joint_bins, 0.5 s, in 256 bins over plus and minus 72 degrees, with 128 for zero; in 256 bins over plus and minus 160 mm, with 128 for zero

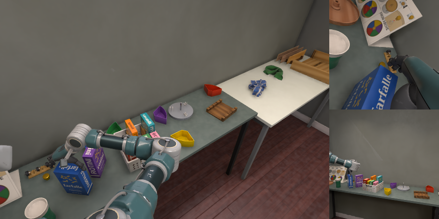R joints 63 36 -76 103 71 -56 -4, 503 33 182, -1 0 -100, 39 92 0, 96, tips 15 -24 116, 21 118 117, 4 119 118, -13 120 114, -28 115 94. Torso joints 784. Base. Camera -78 -241 921, 74 -20 -65, -26 -96 -1

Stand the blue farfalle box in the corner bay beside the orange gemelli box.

126 128 127 127 127 130 127 255 128 128 128 128 128 128 128 128 128 128 128 128 128 128 128 128 128 128 128
